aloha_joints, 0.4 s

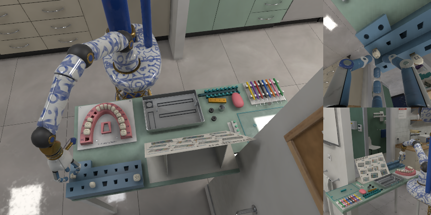R joints 36 52 10 55 -1 59 -57, 644 -319 94, 26 -1 -97, 86 45 23, 29, tips 0 -22 147, 19 11 146, -20 11 146. Torso joints 541. Base. Camera 936 14 1030, -48 11 -87, 21 98 0
[0.626, 0.914, 0.172, 0.969, -0.015, 1.033, -0.998, 0.20, 0.000, -0.022, 0.147, 0.019, 0.011, 0.146, -0.020, 0.011, 0.146, 0.541, 0.000, 0.000, 0.000]

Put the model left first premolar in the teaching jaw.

[0.626, 0.910, 0.172, 0.984, -0.016, 1.017, -0.998, 0.20, 0.000, -0.022, 0.147, 0.019, 0.012, 0.146, -0.020, 0.011, 0.146, 0.541, 0.000, 0.000, 0.000]
